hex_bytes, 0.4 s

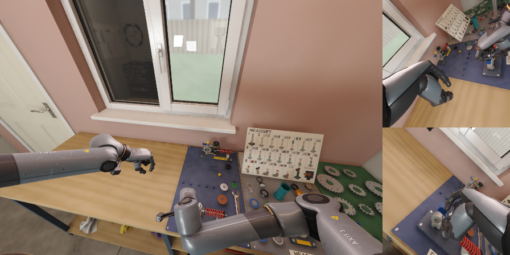R -27 617 263, -1 100 1, 4 -1 100, 10, tips 19 28 108, 26 65 108, 6 44 74, -13 41 66. L -203 497 365, 1 100 0, -78 1 -62, 3, tips 17 -32 123, 25 -60 125, 6 -44 75, -13 -40 66. Base. Camera 728, 0 58 81, 100 0 0

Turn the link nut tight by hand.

7658A98027FB7FE80BE487C38038028008008008008008008008008008097DC803800800800F5F8008008008008008008008008008008008007FC80080C
